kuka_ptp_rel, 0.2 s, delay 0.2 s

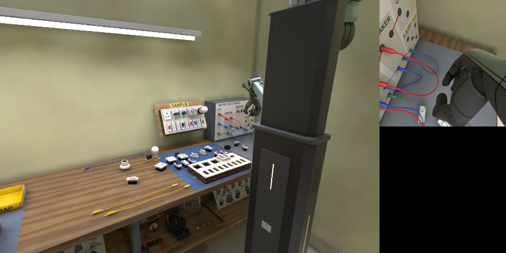R joints -71 29 91 -14 -103 81, 308 590 229, -32 31 -90, 92 -12 -37, 8, tips 22 37 128, 24 76 131, 8 52 89, -14 48 80. Torso joints 766. Base. Camera -836 -450 551, 51 82 -26, 85 -53 0

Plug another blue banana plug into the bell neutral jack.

PTP_REL {A1 -0.09, A2 -0.07, A3 0.20, A4 -0.07, A5 -0.10, A6 0.04}
GRIP(8.7)
SET_base({forward -30.8, left 0.0, turn_left 0.07})
